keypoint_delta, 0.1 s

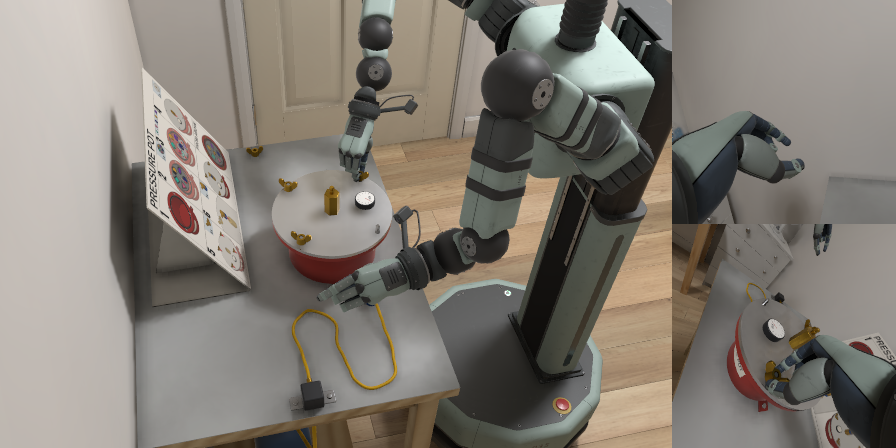R 43 967 1058, 0 100 -8, -42 -8 -90, 5, tips 13 26 104, 13 49 106, 6 37 55, -9 36 49. L -11 841 653, -82 57 3, 43 58 69, 13, tips 13 -21 104, 13 -58 105, 6 -37 62, -8 -34 55. Base. Camera 1101, 0 73 69, 100 0 0

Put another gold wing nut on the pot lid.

R500501500502500504498499496t500499500i500501500m500500500r500500500 L500500500502503503498497497t500500500i500500500m500500500r500500500 B500500500
